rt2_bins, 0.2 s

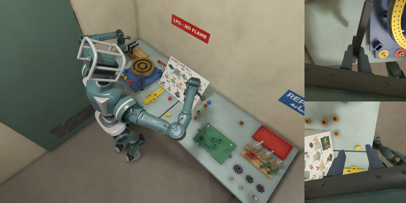R 415 -379 1173, 0 0 -100, -94 -33 0, 46. L 432 477 1036, 0 1 -100, -25 -97 -1, 12. Base. Camera -170 -733 2153, 34 44 -83, 77 -63 -2

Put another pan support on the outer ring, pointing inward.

0 128 128 128 128 128 128 148 128 128 128 128 128 128 255 120 117 140
